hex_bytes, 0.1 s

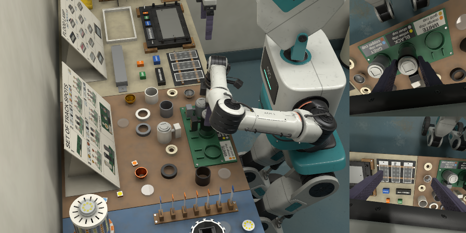R 122 1155 1549, 0 100 0, 9 0 -100, 128. L 121 1320 1209, -8 100 0, -7 -1 -100, 54. Base. Camera 1422, 0 74 68, 100 0 0

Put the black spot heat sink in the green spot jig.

8008008008008008000007FD7FC81F800800800A5C800800800
